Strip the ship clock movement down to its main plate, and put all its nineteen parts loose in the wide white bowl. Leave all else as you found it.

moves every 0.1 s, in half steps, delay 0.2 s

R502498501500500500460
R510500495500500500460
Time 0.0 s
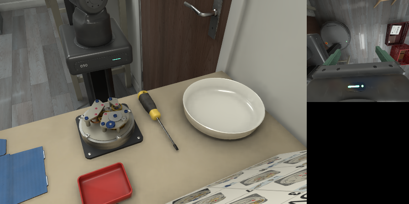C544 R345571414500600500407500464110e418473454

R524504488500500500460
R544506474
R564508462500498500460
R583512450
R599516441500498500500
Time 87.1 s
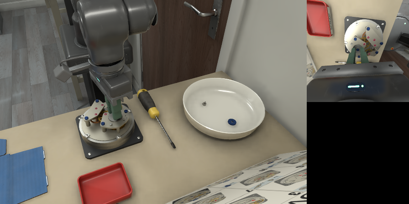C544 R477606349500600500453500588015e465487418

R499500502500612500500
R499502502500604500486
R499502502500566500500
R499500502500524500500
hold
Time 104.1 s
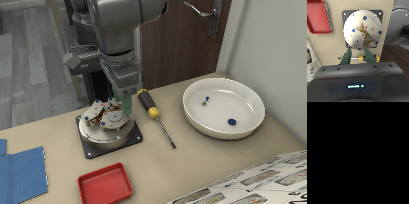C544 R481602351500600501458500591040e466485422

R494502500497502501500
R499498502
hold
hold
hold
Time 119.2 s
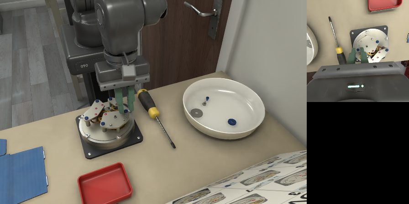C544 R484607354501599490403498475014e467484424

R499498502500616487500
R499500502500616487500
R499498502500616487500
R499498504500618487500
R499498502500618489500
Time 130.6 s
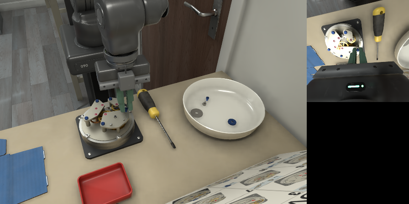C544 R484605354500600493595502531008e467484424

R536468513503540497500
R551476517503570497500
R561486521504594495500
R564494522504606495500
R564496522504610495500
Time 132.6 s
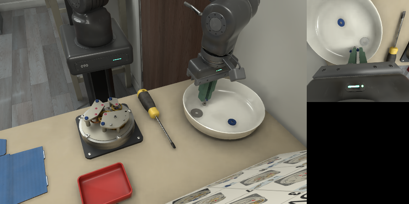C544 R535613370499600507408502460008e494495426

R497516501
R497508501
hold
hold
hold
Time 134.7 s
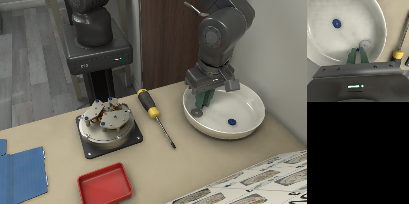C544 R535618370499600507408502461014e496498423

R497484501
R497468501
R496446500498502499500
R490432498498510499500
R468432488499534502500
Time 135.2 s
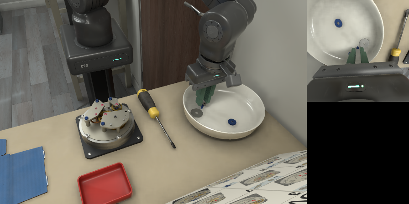C544 R535614370499600507408502461014e495497424

R444446479499562504500
R426468470498584506500
R418488467498600506500
R417498466496606505500
R414498467496608505500
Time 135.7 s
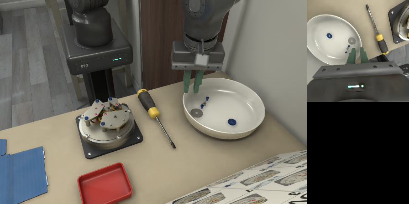C544 R522600365499600506401499511014e485489427

R414498467496608505500
R415500466497608503500
R417498466497606503500
R416498468497606503500
R416498468497608503500
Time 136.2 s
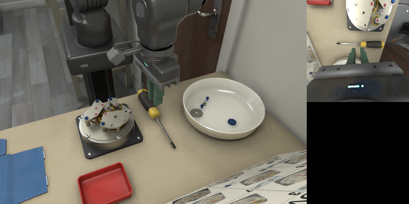C544 R499601355500600503457497590014e474487423

R417498466497606503500
R418502467497600501500
R423506471497590501500
R442512478497562501500
R464516487497534501500
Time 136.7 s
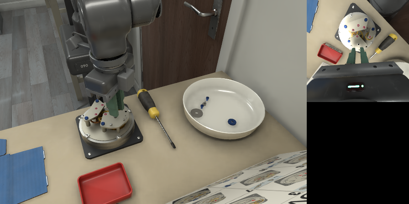C544 R477601346500600501550499586014e465486419

R485512494
R496504500500504500500
hold
hold
hold
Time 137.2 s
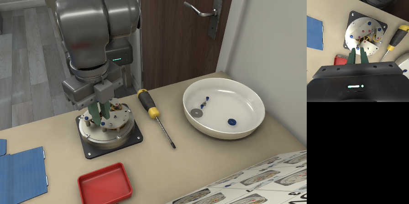C544 R471604343500600500569500572014e461487415

hold
hold
R501500503
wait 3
R499506502
R499512502
R499514502
R499512502
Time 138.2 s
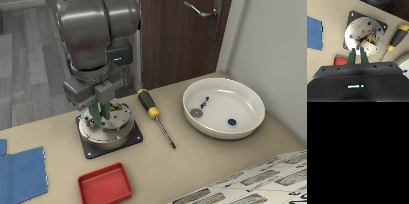C544 R471605344500600500569500572014e462488415

hold
hold
R499498502500500500486
hold
hold
hold
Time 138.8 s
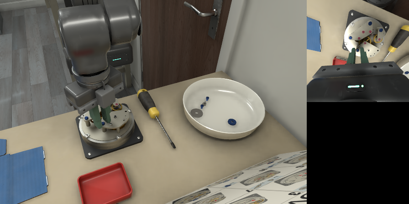C544 R471607343500600500569500572014e462489414

hold
hold
R501500503500452500500
R501500503500402500500
R501500503500384500500
R501500503500384500500
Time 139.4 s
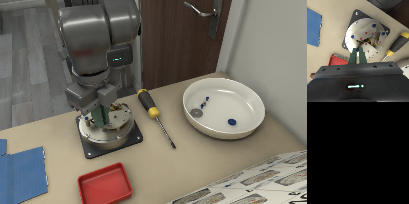C544 R471607343500600500550500587008e462489414

R501500503500386500500
R501500503500386500500
R500500504500384500500
R500500504500384500500
R500500504502384501500
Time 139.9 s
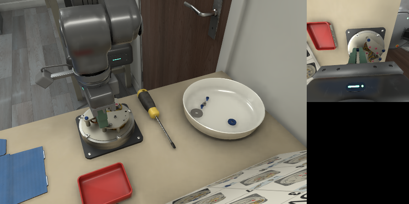C544 R471607343500600499447500585008e462489414

R500500504502384501500
R500500504502384501500
R500500504502384501500
R499500504502384501500
R499500504500386500500
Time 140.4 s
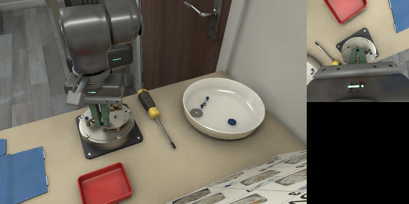C544 R471607343500600500400500493008e462489414

R499500504500386500500
R499500504502384501500
R499500504502384501500
R499500504500384500500
R499500504500384500500
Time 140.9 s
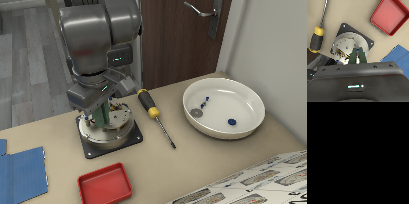C544 R471607343500600500460500408008e462489414

R499500504500392500510
R499500504500432500506
hold
hold
hold
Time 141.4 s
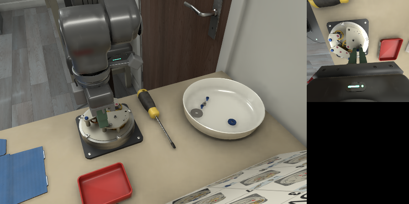C544 R471607343500600500542500409008e462489414

hold
R500496500500508500500
R500492500500546500500
R499486502500588500500
R499488502500608500500
R499494502500612500500
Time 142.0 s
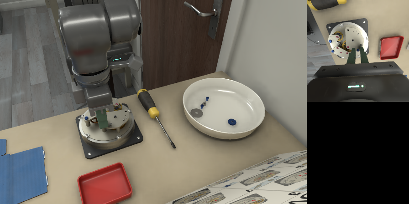C544 R471607343500600500528500404014e462489414

R499500502500612500500
R499500502500612500500
R501498503500612500500
R501498503500610500500
R499498502500610500500
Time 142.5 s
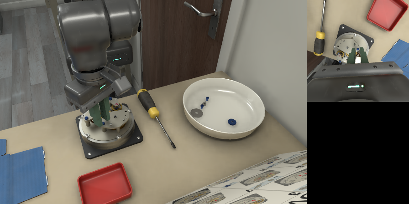C544 R471605343500600500432500427014e462488415

R499498502500612500500
R499498502500612500500
R499500502500612500500
R500500500500612500500
R500498500500612500500
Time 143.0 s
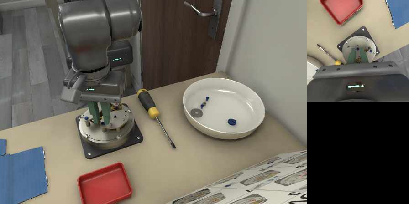C544 R471605344500600500402500522014e462488415

R499498502498612499500
R499500502498612499500
R499506502500612500500
R499510502500604500486
R499508502500564500500
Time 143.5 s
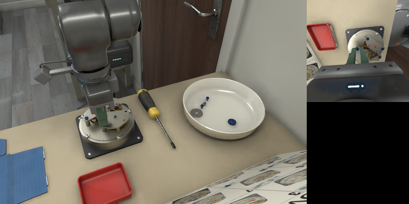C544 R471605343500600500470500595014e462488415

R499502504500522500500
R499498502500504500500
hold
hold
hold
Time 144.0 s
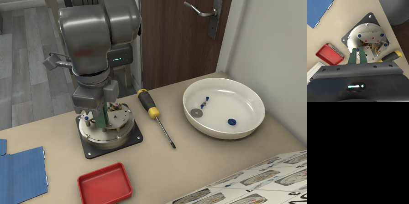C544 R471607343500600500520500598008e462489414

hold
R501498503500454500500
R501500503500406500500
R501500503500390500500
R501500503500388500500
R500500504500388500500
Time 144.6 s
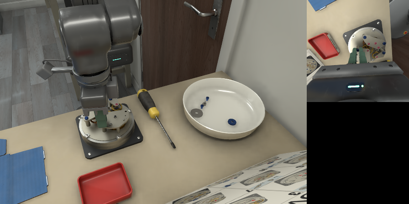C544 R471607343500600500476500597008e462489414

R500500504501388498500
R500500504503388499500
R500500504502388501500
R500500504500390500500
R500500504500390500500
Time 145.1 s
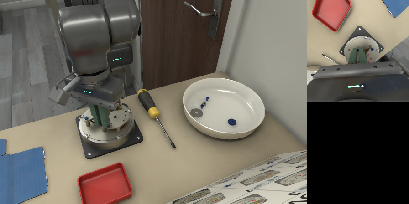C544 R471607343500600500404500527008e462489414

R499500504500388500500
R499500504500388500500
R499500504502388501500
R499500504502388501500
R499500504500388500500
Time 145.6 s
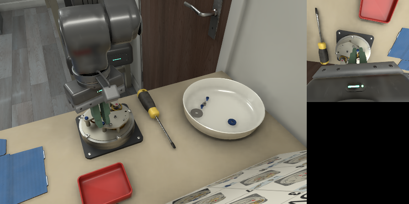C544 R471607343500600500428500431008e462489414

R499500504500388500500
R499500504500388500500
R499500504500396500510
R499500504500436500506
R499500504500478500500
